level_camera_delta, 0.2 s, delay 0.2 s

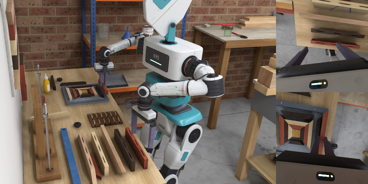R -203 878 2015, -6 98 16, 94 0 34, 19. L 67 819 1247, 0 100 0, -57 0 82, 128. Base. Camera 957, 2 42 91, 100 -6 0

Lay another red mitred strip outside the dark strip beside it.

R484518494501500501481 L500500500 B500500500
